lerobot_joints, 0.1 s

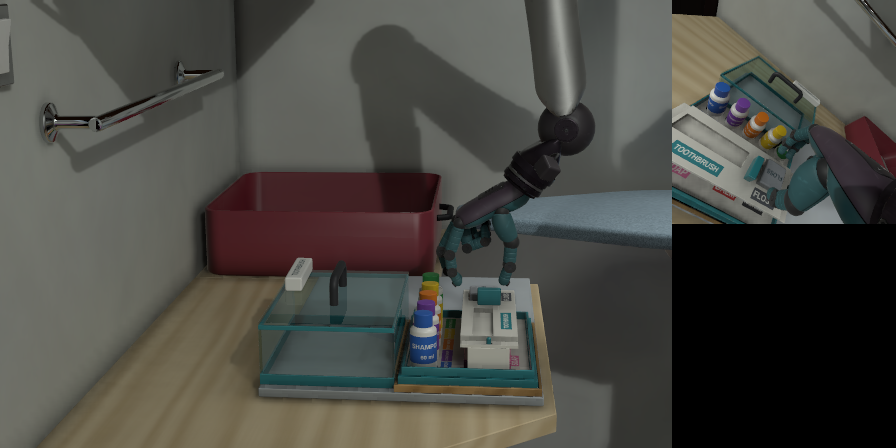R joints -12 60 3 128 -1 -45 -4, 410 118 112, 0 0 -100, 95 31 0, 50, tips 15 14 124, 24 78 125, 6 79 125, -10 42 57, -22 41 52. Torso joints 857. Base. Camera -86 1557 541, 44 -87 -23, -90 -44 -2
{"j1.pos": -12.1, "j2.pos": 60.3, "j3.pos": 2.9, "j4.pos": 128.1, "j5.pos": -1.1, "j6.pos": -45.4, "j7.pos": -4.2, "grip.pos": 52, "thumb_x.pos": 15.0, "thumb_y.pos": 14.0, "thumb_z.pos": 124.3, "index_x.pos": 23.8, "index_y.pos": 78.4, "index_z.pos": 125.3, "middle_x.pos": 6.5, "middle_y.pos": 79.2, "middle_z.pos": 125.5, "ring_x.pos": -9.8, "ring_y.pos": 41.5, "ring_z.pos": 57.4, "little_x.pos": -21.6, "little_y.pos": 41.0, "little_z.pos": 52.4, "t1.pos": 856.6, "forward.pos": 0.0, "left.pos": 0.0, "turn_left.pos": 0.0}

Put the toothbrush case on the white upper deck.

{"j1.pos": -12.3, "j2.pos": 52.9, "j3.pos": 3.3, "j4.pos": 124.5, "j5.pos": -0.7, "j6.pos": -34.4, "j7.pos": -4.0, "grip.pos": 57, "thumb_x.pos": 15.0, "thumb_y.pos": 11.8, "thumb_z.pos": 124.3, "index_x.pos": 23.7, "index_y.pos": 81.8, "index_z.pos": 125.3, "middle_x.pos": 6.4, "middle_y.pos": 82.5, "middle_z.pos": 125.4, "ring_x.pos": -9.9, "ring_y.pos": 40.3, "ring_z.pos": 62.8, "little_x.pos": -21.7, "little_y.pos": 40.2, "little_z.pos": 55.3, "t1.pos": 856.6, "forward.pos": 0.0, "left.pos": 0.0, "turn_left.pos": 0.0}
